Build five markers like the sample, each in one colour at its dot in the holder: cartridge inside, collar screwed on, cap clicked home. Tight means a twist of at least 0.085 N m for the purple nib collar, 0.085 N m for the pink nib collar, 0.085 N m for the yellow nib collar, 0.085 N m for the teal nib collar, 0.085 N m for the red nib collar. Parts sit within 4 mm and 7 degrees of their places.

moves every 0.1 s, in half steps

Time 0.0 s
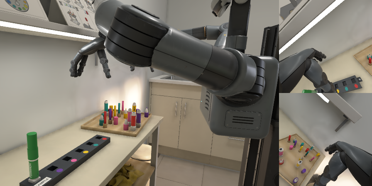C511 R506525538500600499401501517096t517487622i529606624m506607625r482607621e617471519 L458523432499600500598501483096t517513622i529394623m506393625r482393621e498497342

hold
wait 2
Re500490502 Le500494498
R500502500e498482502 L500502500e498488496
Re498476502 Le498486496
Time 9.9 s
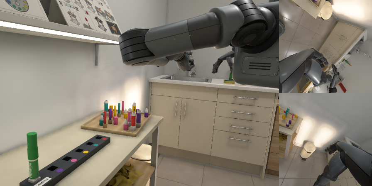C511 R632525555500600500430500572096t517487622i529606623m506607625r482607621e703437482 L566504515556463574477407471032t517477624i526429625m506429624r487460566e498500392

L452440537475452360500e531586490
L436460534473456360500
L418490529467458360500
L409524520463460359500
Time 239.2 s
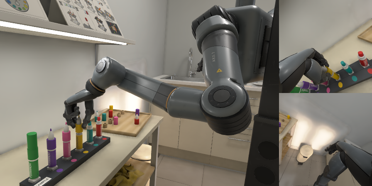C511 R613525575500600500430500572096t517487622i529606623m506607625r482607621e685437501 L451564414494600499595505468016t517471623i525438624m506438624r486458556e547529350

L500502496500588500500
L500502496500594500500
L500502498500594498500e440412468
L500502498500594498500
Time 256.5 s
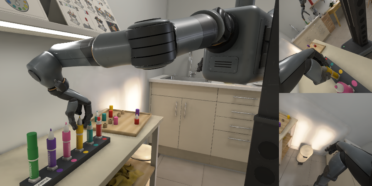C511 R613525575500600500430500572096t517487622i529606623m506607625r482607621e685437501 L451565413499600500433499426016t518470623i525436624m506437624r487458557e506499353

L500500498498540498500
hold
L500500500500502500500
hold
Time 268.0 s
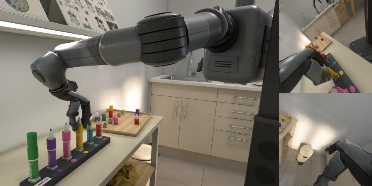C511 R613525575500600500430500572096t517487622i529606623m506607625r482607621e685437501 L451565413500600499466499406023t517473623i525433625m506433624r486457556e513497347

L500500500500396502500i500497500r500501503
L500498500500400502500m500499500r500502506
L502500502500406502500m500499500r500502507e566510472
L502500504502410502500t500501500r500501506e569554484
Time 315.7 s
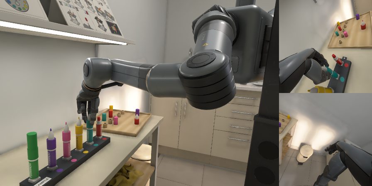C511 R613525575500600500430500572096t517487622i529606623m506607625r482607621e685436501 L457565428499600498554499416016t517470623i525437624m506437624r487459558e531514344

L498500500502606498500r500499499e427470519
L498500500502608498500
L500502500500608498500t500485496i499507498
L500502500500606498500
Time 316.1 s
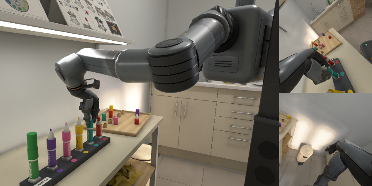C511 R613525575500600500430500572096t517487622i529606623m506607625r482607621e685436501 L457565428498600500468499405016t517469623i525437624m506437624r486458557e515509350

L500500500500596498500t500486496m500506498
L498500498500578498500t500487496i500506498
L498500498500548498500
Lt500488497m500506498
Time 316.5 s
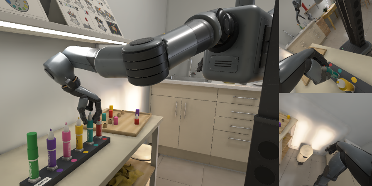C511 R613525575500600500430500572096t517487622i529606623m506607625r482607621e685436501 L456565428499600501422499438016t517469623i525436624m506437625r486458557e503508360

hold
L502500500498500500500
L500500500
Lt501489497i500505499m500505498
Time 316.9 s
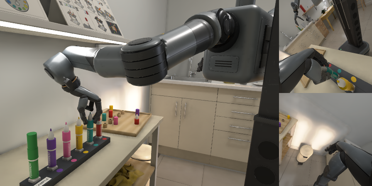C511 R613525575500600500430500572096t517487622i529606623m506607625r482607621e685436501 L457565427499600500421499439017t516470623i525437624m506437625r486458557e503508360

Lt500496499i500502500m500502499
L500498500500498500500t500501500i500499500m500499500
L502498500500474500500t500501500m500499500
L502500500500444500500t500502500i500498500m500498500
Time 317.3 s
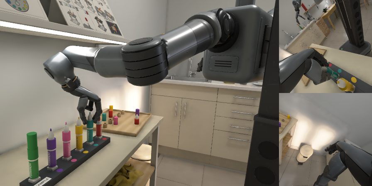C511 R613525575500600500430500572096t517487622i529606623m506607625r482607621e685436501 L456565428499600500423499436019t516471624i525435625m506435625r486458557e504508359

L502500500500418500500t500502500i500498500m500498500
L500500500500402502500t500504500i500496500m500496500
L500498500500396502500
L500500500500394502500i500498500r500501504
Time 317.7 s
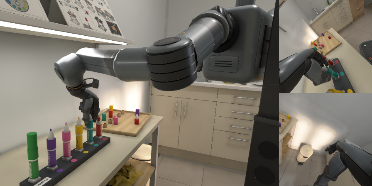C511 R613525574500600500430500572096t517487622i529606623m506607625r482607621e685436501 L457565428499600499486499401027t516475624i525432624m506431625r486458557e518508348

L500500500500394502500r500502506
L502500502502398502500r500502507e566520478
L502500504502398502500r500501505
L500498504500398502500r500500504e557580522
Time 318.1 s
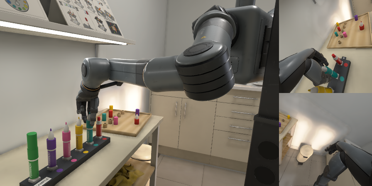C511 R613525575500600500430500572096t517487622i529606623m506607625r482607621e684437501 L457565428500600499552499415028t516476624i526431624m506431625r487460563e532513343

L498498504500394504500
L498500504500392504500
L498500502498394502500i500499500
L498498502498396500500
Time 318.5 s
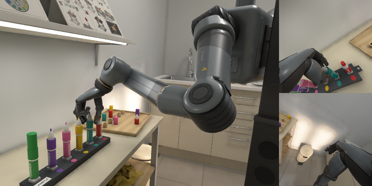C511 R613525575500600500430500572096t517487622i529606623m506607625r482607621e684436501 L457565428500600500599500488028t516476624i526431624m506431625r487460566e538532355

L500500502498404502500e469560582
L500500502498420502500
L500500502498448500500
hold
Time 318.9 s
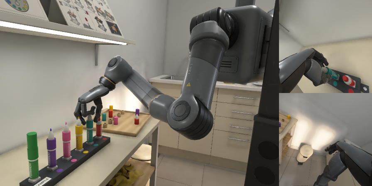C511 R613525575500600500430500572096t517487622i529606623m506607625r482607621e685436501 L456565428499600501590501544029t516476624i526430624m506431625r487460566e533543370

L502500500498496500500
hold
Lt501498500m500502500
Lt501494500i500504500m500506500
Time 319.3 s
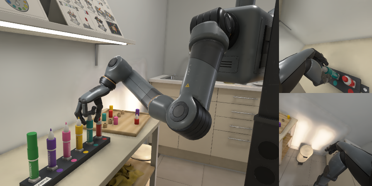C511 R613525575500600500430500572096t517487622i529606623m506607625r482607621e685437501 L457565428499600500589501546028t516476624i526430624m506431625r487460566e533543371

L500502500498500498500
Lt500495500i500504500m500506500
Lt500501500i500505500m500501500
hold
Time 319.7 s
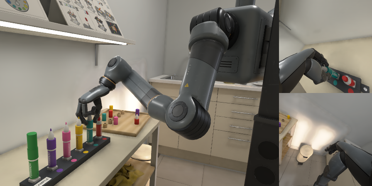C511 R613525575500600500430500572096t517487622i529606623m506607625r482607621e685437501 L457565428500600499589501546020t517472624i525435625m506436625r487460566e533543371

Lt500498499i500501500m500502499
L500500500500522500500t501483496i500505499m500508497r500500499
L500500500500552500500t502474492i499509497m500512495r500500497
L500500498502574500500t503473490i499512495m500513494e523452425
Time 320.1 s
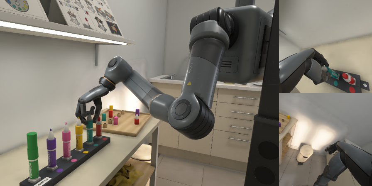C511 R613525575500600500430500572096t517487622i529606623m506607625r482607621e685437501 L456565428500600499596501529016t517469623i525436625m506437625r487459565e534540366

L502500498502588500500t503472489i499514495m500515493r500500497
L502500500502594500500t503470487i499516494m500517492r500500497
L502500500502596500500
L500500500502596500500r500500497
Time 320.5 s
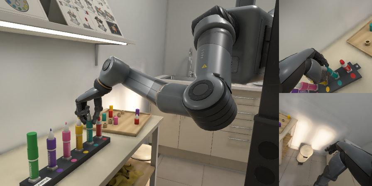C511 R613525575500600500430500572096t517487622i529606623m506607625r482607621e685437501 L457565428499600499592500461015t517468623i525436624m506437625r487459561e538526350

L500500500502596498500t504470487
L500500500502588498500r500499497
L500500500502574500500
L500500500502548500500
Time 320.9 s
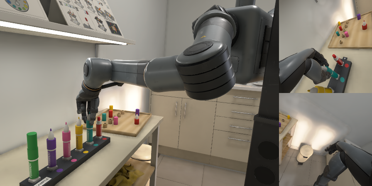C511 R613525575500600500430500572096t517487622i529606623m506607625r482607621e685437501 L457565428499600499550500413015t517468623i525436624m506437625r487459558e530509342

L500500500502520498500r500499499
Lr500499499
L502500498500500500500t503478491i499512496m500513494r500499499
Lt503479493i499511497m500513495r500499499
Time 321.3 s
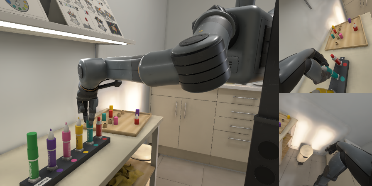C511 R613525575500600500430500572096t517487622i529606623m506607625r482607621e685437501 L457565428499600500542500409015t517468623i525436624m506437625r486458557e528507342

L500500500
L500500500500504500500m500512495
L500500500500514500500
L500500500500524500500
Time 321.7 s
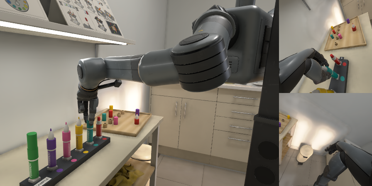C511 R613525575500600500430500572096t517487622i529606623m506607625r482607621e685437501 L457565428499600500538500407016t517469623i525436625m506438625r486457556e528507342

L498500500500530498500
L498500500500530498500
L500500500500528500500
L500500500500522500500
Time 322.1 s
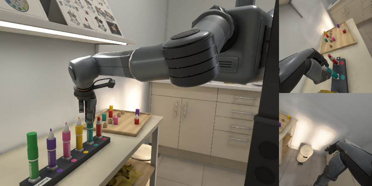C511 R613525575500600500430500572096t517487622i529606623m506607625r482607621e685437501 L457565428499600500516500401016t517469623i525436625m506438625r486457556e523505344

L500500500e490492503
hold
hold
hold
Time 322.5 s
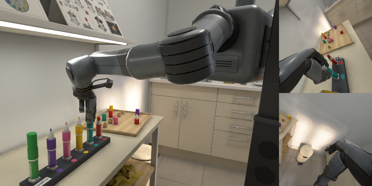C511 R613525575500600500430500572096t517487622i529606623m506607625r482607621e684436501 L457565428499600500512500401016t517469623i525436625m506438625r486457556e522504344

L500500500500512500500
L500500500500522500500
L500500500500528500500
L500500500500530500500
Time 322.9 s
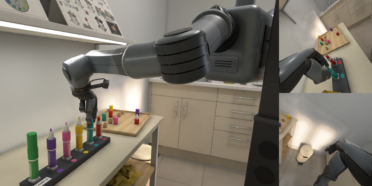C511 R613525575500600500430500572096t517487622i529606623m506607625r482607621e684436501 L457565428499600500498500400016t518469624i525436625m506438625r486457556e520505345

L500500500500530500500
L500500500500524500500t500478492i499511496
L500500500500514500500t500475490i499513495m500513494
Lt501472489i499515495m500514494
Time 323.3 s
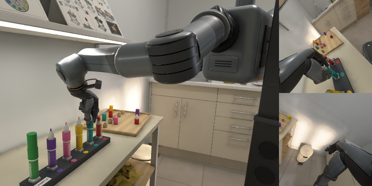C511 R613525575500600500430500572096t517487622i529606623m506607625r482607621e684436501 L457565428499600500481500402015t518469623i525436624m506438624r486457556e516505348

Lt502469486i499516494m500516492
hold
L500500500500502498500
L500500500500512498500t501470487
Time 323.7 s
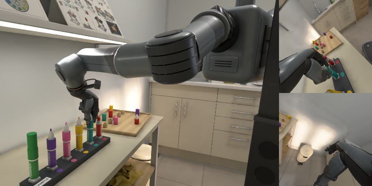C511 R613525575500600500430500572096t517487622i529606623m506607625r482607621e684436501 L457565428499600500479500402015t518468623i525436624m506438625r486457556e516505348

L500500500498522500500
L500500500498526500500
L502500500500522500500
L502500500500514500500
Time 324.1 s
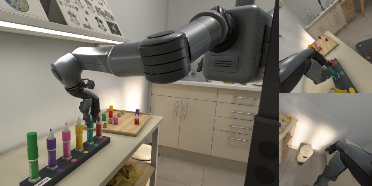C511 R613525575500600500430500572096t517487622i529606623m506607625r482607621e685436501 L457565428499600500464500407015t518469623i525436624m506438624r486457556e513505350

hold
hold
L500500498500512500500
L500500498500522500500
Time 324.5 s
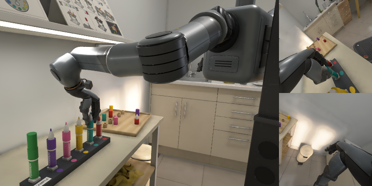C511 R613525575500600500430500572096t517487622i529606623m506607625r482607621e684436501 L457565428499600500458500409015t518469623i525436624m506438624r486457556e512506351

L500500500500516498500
hold
L502500500498502500500
L502500500
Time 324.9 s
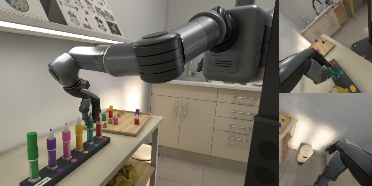C511 R613525575500600500430500572096t517487622i529606623m506607625r482607621e684436501 L457565428499600500454500411015t518469623i525436624m506438624r486457556e510506352

L502500500500504500500
L500500500500512500500
L500500500500518500500t499470487
L500500500500514500500
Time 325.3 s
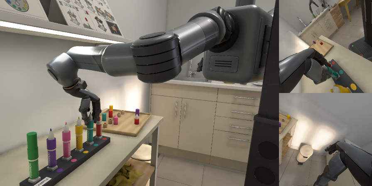C511 R613525575500600500430500572096t517487622i529606623m506607625r482607621e684436501 L456565428499600500448500415015t519469623i525435624m506438624r486457556e509506353

L502500500
hold
hold
L502500500498510498500
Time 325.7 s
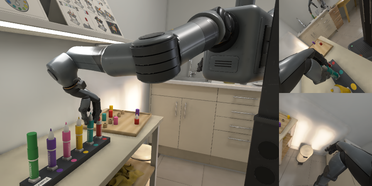C511 R613525575500600500430500572096t517487622i529606623m506607625r482607621e684436501 L457566428499600500445500416015t517468623i525435624m506438624r486457556e509506354

L500500500498518498500
L500500500500514500500
Le494492502
hold
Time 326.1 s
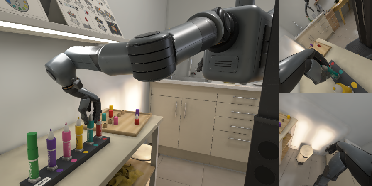C511 R613525575500600500430500572096t517487622i529606623m506607625r482607621e685436501 L457566428499600500439500421015t517468623i525435624m506439624r486457556e507505355

Li499518494m500514494
L500500498498502500500
L500500498498512500500
L500500498500518500500
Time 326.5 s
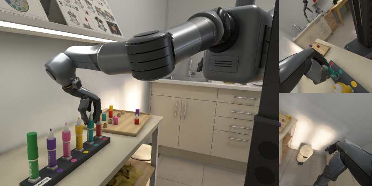C511 R613525575500600500430500572096t517487622i529606623m506607625r482607621e684436501 L456565428499600500435499424014t517468623i525435625m506439624r486457556e506505356

L502500500500514500500
hold
L502500498
hold
Lt501477491i499514495m500510495
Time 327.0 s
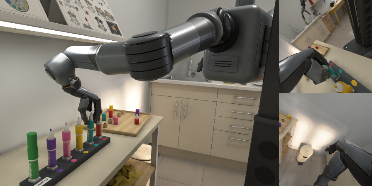C511 R613525575500600500430500572096t517487622i529606623m506607625r482607621e684436501 L457565428499600501432500426014t517468623i525435625m506440624r486457556e505505357

Lt500492498i500505499m500503499
L500502500t500501500i500499500m500499500
Lt499501500i500499500
L500500500t499501500i500498500m500498500
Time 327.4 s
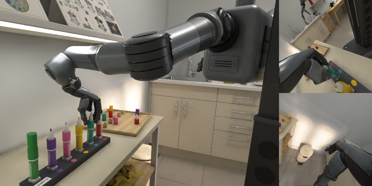C511 R613525575500600500430500572096t517487622i529606623m506607625r482607621e684436501 L457566428499600500432499427018t518471623i525433625m506439624r486457556e505505357

Lt499501500i500498500m500497500
L500498500t499506500i501495500m500492500r500501502
L500498500500492500500t500508500i501494500m500491500r500501505
L500498500500480500500t500505500i500497500m500494501r500501505
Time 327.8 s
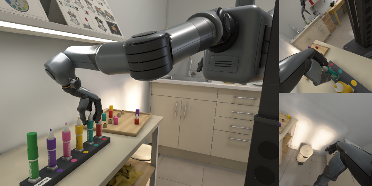C511 R613525575500600500430500572096t517487622i529606623m506607625r482607621e684436501 L457565428499600500434499425029t517476624i526428625m506431624r487458558e505505356

L500498500500466500500i500501500r500501505
L500498500500452500500r500501505
L500492500500440500500i500502500r500501504
L502482500500430500500r500501503
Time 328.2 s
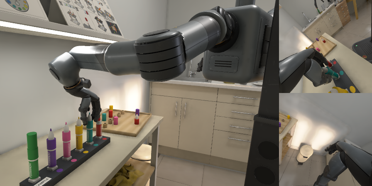C511 R613525575500600500430500572096t517487622i529606623m506607625r482607621e685436501 L457565428499600500463499407032t517478624i526429625m506429625r487459565e512505351

L502476498500426502500
L500472500500428502500
L500468502500438500500
L502466504500452500500
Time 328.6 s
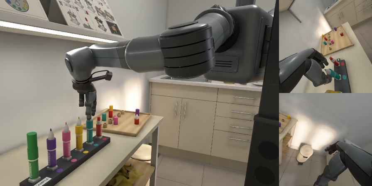C511 R613525575500600500430500572096t517487622i529606623m506607625r482607621e684436501 L457558428499600499515499401032t517478624i526429625m506429625r487460566e522502343

L503464514500472500500
L508462531500490500500
L514474557500494500500e471484510
L521492578500492500500e459484517
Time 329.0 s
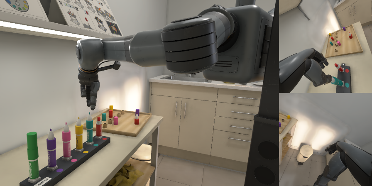C511 R613525574500600500430500572096t517487622i529606623m506607625r482607621e684436501 L459551435499600499529500404032t517478624i526429625m506429625r487460566e521499343

L528508588500490500500e452490525
L534518594500488500500
L540524595502486500500
L544528593502484502500
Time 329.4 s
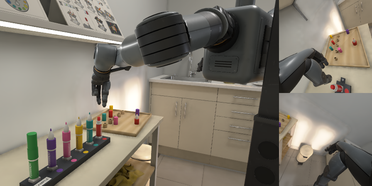C511 R613525575500600500430500572096t517487622i529606623m506607625r482607621e685436501 L466554455500600499538499407032t517478624i526429625m506429625r487460566e510498350

L550530591502484502500
L552528590502484500500
L559528588502484500500
L563528586502484500500
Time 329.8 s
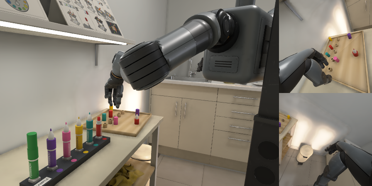C511 R613525575500600500430500572096t517487622i529606623m506607625r482607621e684436501 L478561474499600499549500413032t517478624i526429625m506429625r487460566e503513363

L565528582500486500500
L569528579500486500500
L572524573502488500500
L568524564502490500500
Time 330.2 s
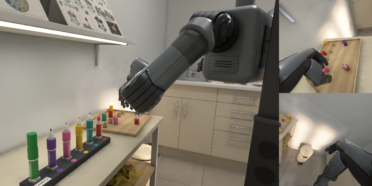C511 R613525575500600500430500572096t517487622i529606623m506607625r482607621e684436501 L492566491500600500558500419032t517478624i526429625m506429625r487460566e504530381

L555520550500494500500
L540514533
L521506515500498500500
L506502504
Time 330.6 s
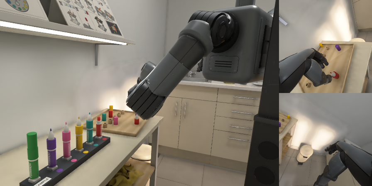C511 R613525575500600500430500572096t517487622i529606623m506607625r482607621e685436501 L501569499499600500561500421032t517478624i526429625m506429625r487460566e506537391

hold
hold
hold
hold
L500516498
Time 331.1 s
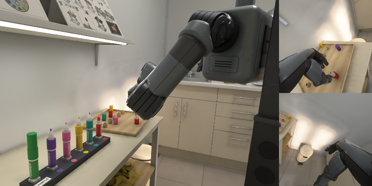C511 R613525575500600500430500572096t517487622i529606623m506607625r482607621e685437501 L501570499499600500561500421032t517478624i526429625m506429625r487460566e506537391

L500536498
L500552500502502500500
L500558500
L502552498
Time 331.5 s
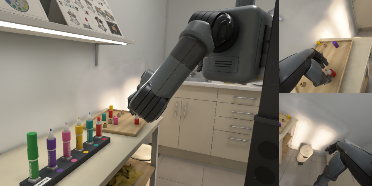C511 R613525575500600500430500572096t517487622i529606623m506607625r482607621e685437501 L501580499499600500561500421032t517478624i526429625m506429625r487460566e509539389

L502536500
L500520500
hold
hold
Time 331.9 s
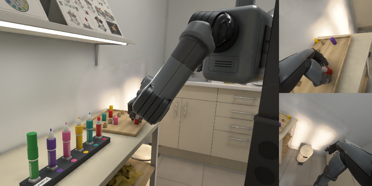C511 R613525575500600500430500572096t517487622i529606623m506607625r482607621e685437501 L501585499499600500561501420032t517478624i526429625m506429625r487460566e510540389

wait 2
L500500500500498502500t500497500i500503500m500504500
Lt500495500i499506500m500506500
Lm500506500
Lt500496500i499505500m500505500
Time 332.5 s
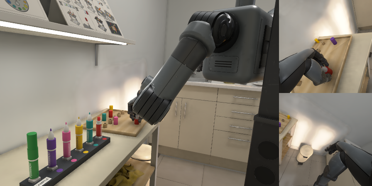C511 R613525575500600500430500572096t517487622i529606623m506607625r482607621e685437501 L501585499499600500561501421023t517474624i525434625m506434625r487460566e511540389

Lt500496500
Lt500496500
Lt501495498i500504498m500504498
L500498500t501489497i499507498m500507497r500500497
